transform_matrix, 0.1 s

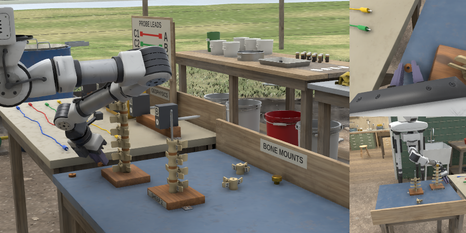R 596 293 33, 58 27 -77, 42 -91 0, 20. Base. Camera -126 -1349 546, 51 83 -21, 85 -53 -3
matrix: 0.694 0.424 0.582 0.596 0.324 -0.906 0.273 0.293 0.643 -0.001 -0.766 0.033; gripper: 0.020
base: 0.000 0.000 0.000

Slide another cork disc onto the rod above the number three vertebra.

matrix: 0.703 0.397 0.590 0.596 0.303 -0.918 0.256 0.293 0.644 -0.001 -0.765 0.079; gripper: 0.000
